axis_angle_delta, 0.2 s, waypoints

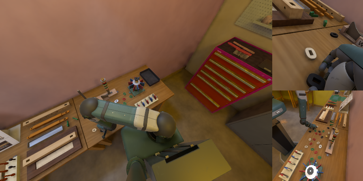R 269 404 7, -18 23 -95, 79 61 0, 23, tips 16 20 107, 17 73 107, 6 43 74. Base. Camera 6 150 978, 50 -18 -84, -33 -94 0

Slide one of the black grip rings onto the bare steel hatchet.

position: 0.1 0.0 -0.9; rotation: 0.55 0.23 -0.80 0.9; gripper: 1.8; thumb: 0.0 0.2 0.0; index: 0.0 -0.5 0.0; middle: 0.0 0.0 0.0
base: 0.0 0.0 0.0
